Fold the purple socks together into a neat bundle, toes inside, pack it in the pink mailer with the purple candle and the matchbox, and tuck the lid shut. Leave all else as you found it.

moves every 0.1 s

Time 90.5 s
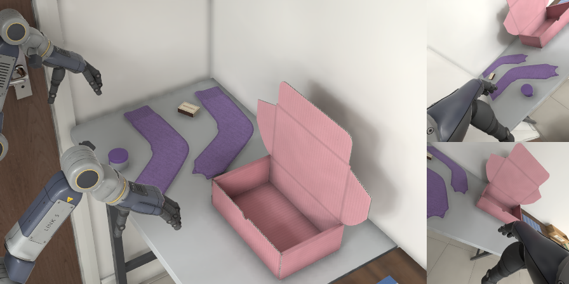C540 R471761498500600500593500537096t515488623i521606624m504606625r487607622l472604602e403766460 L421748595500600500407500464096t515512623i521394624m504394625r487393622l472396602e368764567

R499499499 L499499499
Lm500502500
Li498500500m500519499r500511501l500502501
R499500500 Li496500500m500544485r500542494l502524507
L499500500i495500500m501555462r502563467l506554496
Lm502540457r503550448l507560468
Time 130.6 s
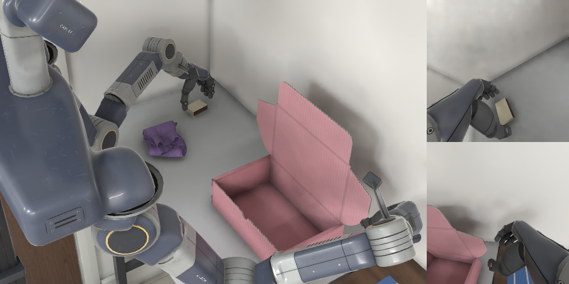C540 R588744487471573562590499543042t515518624i521575625m504575625r488576622l473578609e516751449 L496787643500600500426500432075t515498624i521408626m504408625r487407622l472406607e436755563

L499502500
L498505500500501500500
L498507499
L498508500
L498508500t500496500i500503500m500504500r500504500l500504501
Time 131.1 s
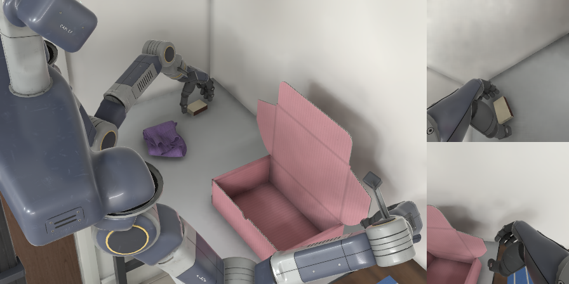C540 R588744487471573562590499543042t515518624i521575625m504575625r488576622l473578609e516751449 L495790643500600500426500433075t515498624i521408626m504408625r487407622l472406607e435755563

L498506500t500488500i500511500m500512500r500512500l500511502
L499503499t500488500m500512500r500512500l500511501
Lt500489500i500510500m500512500r500512500l500513500
L500500499t500490500i500512500m500512500r500512500l500512500
Lt500502500i500504500m500501500r500505500l500504500
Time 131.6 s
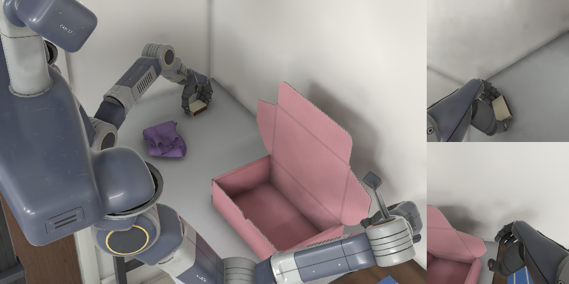C540 R588744487471573562590499543042t515518624i521575625m504575625r488576622l473578609e516751449 L495792643500600500426500433050t515487625i521422626m504422626r487424622l472424609e435756563

Lt500497499i500499499
Lt500490499i500500499m500500499r500499500
Lt501487499i500502500
L499498499t500490499i500504500m500503499
L498494497t500489499i499508500m501507499r500503500l500503500
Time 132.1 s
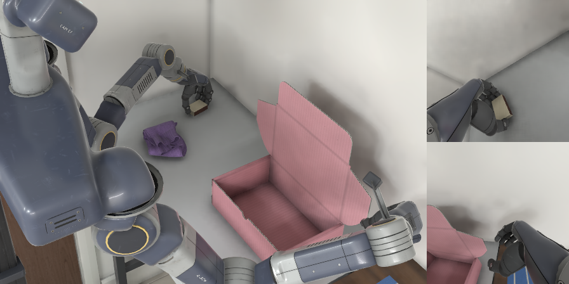C540 R588744487471573562590499543042t515518624i521575625m504575625r488576622l473578609e516751449 L495792643500600500426500433049t515484624i521420626m504420626r487425622l472424609e435756563

L498487495i499509499
L498477490
L498468485i500507499m500506499
L499463480500501500500
L501462475
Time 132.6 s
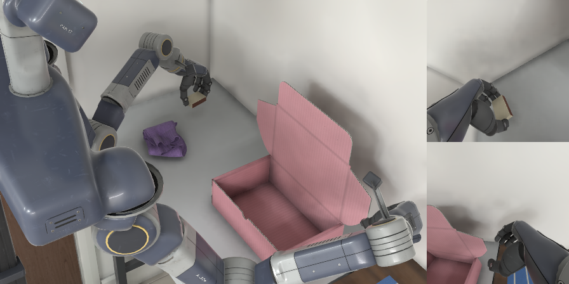C540 R588744487471573562590499543042t515518624i521575625m504575625r488576622l473578609e516751449 L494779637500600500426500433049t515485625i521422626m504422626r487428622l472426609e435757561

L505468468500502500500
L509476462500503500500
L512485456500504500500
L515491452499505500500
L516495450499505500500
